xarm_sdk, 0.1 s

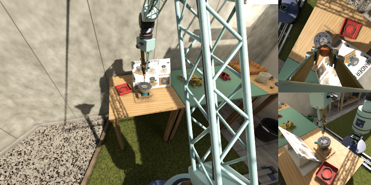R 849 -3 314, 0 0 -100, 90 43 0, 31. Base. Camera 62 194 778, 73 -14 -67, -19 -98 0
arm.set_servo_cartesian([849.3, -3.1, 314.4, -179.7, 0.1, 115.5])
arm.set_gripper_position(152)
base.move(0.0, 0.0, 0.0)

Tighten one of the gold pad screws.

arm.set_servo_cartesian([849.4, -3.1, 309.8, -179.8, 0.2, 115.3])
arm.set_gripper_position(5)
base.move(0.0, 0.1, 0.0)
